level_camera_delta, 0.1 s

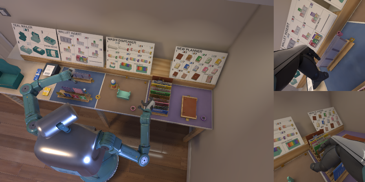R 75 1306 568, -38 58 72, 88 0 47, 33, tips 15 13 124, 15 80 125, 7 44 74. L -572 1316 797, -34 94 6, -18 0 -98, 34, tips 15 -13 125, 15 -80 126, 6 -44 74. Base. Camera 1482, 0 90 44, 100 0 0

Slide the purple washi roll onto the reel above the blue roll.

R547503469500511500501t500500500i500500500m500500499 L500500500500500500501t500500500i500500500m500500500 B500500500
